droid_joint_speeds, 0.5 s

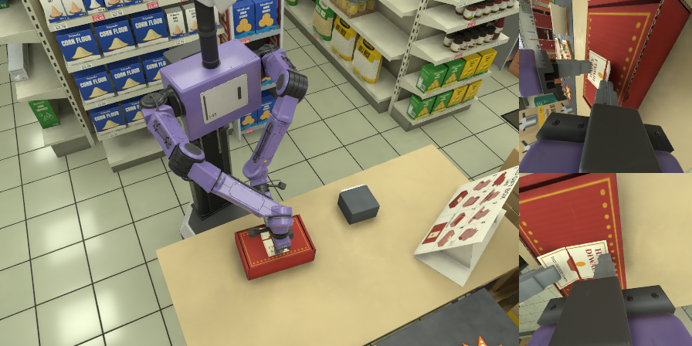R joints 98 11 51 57 -40 -76 -15, 622 -119 893, 0 0 -100, 95 -31 0, 0. L joints 113 -16 36 99 17 58 -145, 530 -87 899, 78 -25 -57, -55 17 -82, 0. Torso joints 796. Base. Camera 1180 -575 2181, -53 36 -77, 58 82 -1

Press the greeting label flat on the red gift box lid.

[0.00, 0.00, 0.00, 0.00, 0.00, 0.00, 0.00, 1.00, 0.01, 0.00, 0.00, 0.01, 0.00, 0.01, 0.00, 0.85, 0.000, 0.000, 0.000, 0.000]
